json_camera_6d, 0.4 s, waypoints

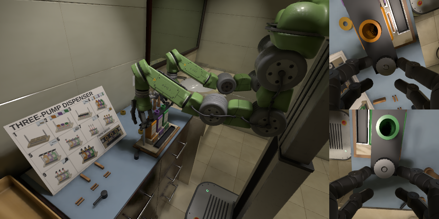R 27 -50 988, -8 85 52, -92 -27 29, 34, tips 19 -25 147, 18 25 147, -18 24 147, -18 -25 147. L -108 64 781, -8 85 52, 63 45 -63, 33, tips 18 25 146, 18 -24 146, -18 -24 146, -18 24 146. Base. Camera 650, 8 -85 -52
{"right": {"position": [0.027, -0.050, 0.988], "rotation": [-0.388, 0.458, -0.800, -0.918, -0.269, 0.292], "gripper": 0.034, "thumb": [0.019, -0.025, 0.147], "index": [0.018, 0.025, 0.147], "middle": [-0.018, 0.024, 0.147], "ring": [-0.018, -0.025, 0.147]}, "left": {"position": [-0.108, 0.064, 0.781], "rotation": [0.770, -0.278, 0.574, 0.632, 0.453, -0.629], "gripper": 0.033, "thumb": [0.018, 0.025, 0.146], "index": [0.018, -0.024, 0.146], "middle": [-0.018, -0.024, 0.146], "ring": [-0.018, 0.024, 0.146]}, "base": [0.000, 0.000, 0.000]}

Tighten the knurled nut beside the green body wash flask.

{"right": {"position": [0.019, -0.051, 0.988], "rotation": [0.017, 0.526, -0.850, -0.997, -0.058, -0.056], "gripper": 0.034, "thumb": [0.019, -0.025, 0.147], "index": [0.018, 0.025, 0.146], "middle": [-0.018, 0.025, 0.147], "ring": [-0.018, -0.025, 0.147]}, "left": {"position": [-0.102, 0.068, 0.776], "rotation": [0.442, -0.441, 0.781, 0.893, 0.296, -0.338], "gripper": 0.033, "thumb": [0.018, 0.025, 0.146], "index": [0.018, -0.025, 0.146], "middle": [-0.018, -0.024, 0.146], "ring": [-0.018, 0.025, 0.146]}, "base": [0.000, 0.000, 0.000]}
